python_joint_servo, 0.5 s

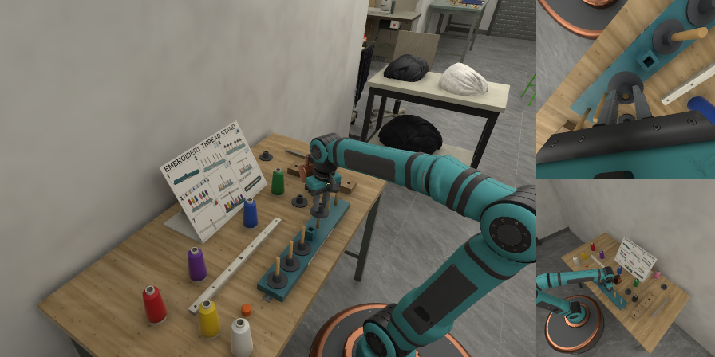R joints 30 -20 126 0 74 5, 385 -189 125, 0 0 -100, 58 81 0, 25. Base. Camera 127 733 883, 37 -74 -57, -89 -45 1
arm.servo_j([0.530, -0.357, 2.200, 0.005, 1.300, 0.091])
arm.gripper.move(0.025)
base.move(0.000, 0.000, 0.000)

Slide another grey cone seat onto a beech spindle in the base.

arm.servo_j([0.527, -0.327, 2.308, 0.003, 1.155, 0.094])
arm.gripper.move(0.042)
